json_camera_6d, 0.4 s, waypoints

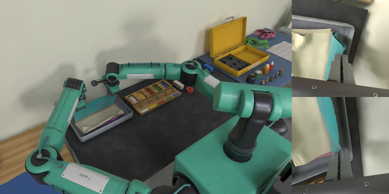R -207 -18 1213, -23 50 83, -55 -77 32, 2. L -361 57 1127, -22 50 84, -55 -77 31, 2. Base. Camera 1748, 0 -76 -65
{"right": {"position": [-0.207, -0.018, 1.213], "rotation": [-0.806, 0.383, -0.451, -0.546, -0.774, 0.320], "gripper": 0.002}, "left": {"position": [-0.361, 0.057, 1.127], "rotation": [-0.804, 0.399, -0.442, -0.554, -0.771, 0.313], "gripper": 0.002}, "base": [0.000, 0.000, 0.000]}

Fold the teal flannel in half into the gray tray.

{"right": {"position": [-0.191, 0.013, 1.211], "rotation": [-0.806, 0.383, -0.451, -0.547, -0.773, 0.322], "gripper": 0.000}, "left": {"position": [-0.345, 0.087, 1.124], "rotation": [-0.804, 0.399, -0.440, -0.555, -0.770, 0.315], "gripper": 0.000}, "base": [0.000, 0.000, 0.000]}
